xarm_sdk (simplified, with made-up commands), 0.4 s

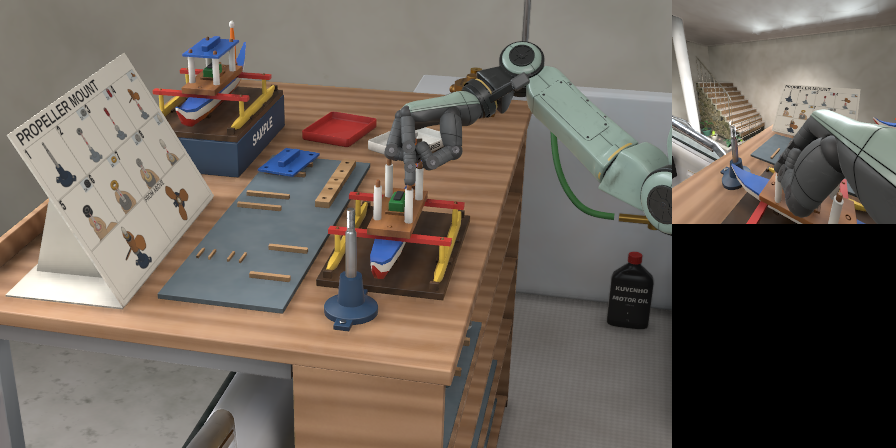R 534 33 152, 3 64 -77, 91 31 29, 0, tips 27 52 97, 24 56 148, 8 52 90, -14 48 80. Base. Camera -31 1499 804, 39 -82 -42, -91 -42 -1
arm.set_servo_cartesian([534.4, 33.1, 152.4, 159.2, -34.8, 121.0])
arm.set_gripper_position(0)
arm.move_thumb(26.9, 52.2, 96.7)
arm.move_index(23.6, 55.7, 148.3)
arm.move_middle(7.9, 52.5, 89.6)
arm.move_ring(-13.8, 48.1, 80.4)
base.move(0.0, 0.0, 0.0)

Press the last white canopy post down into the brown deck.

arm.set_servo_cartesian([533.7, 34.2, 129.8, 159.9, -34.7, 120.6])
arm.move_thumb(27.7, 53.0, 96.9)
arm.move_index(22.5, 59.3, 149.5)
arm.move_middle(7.9, 52.0, 90.0)
arm.move_ring(-13.8, 48.1, 80.3)
base.move(0.2, 0.0, 0.0)
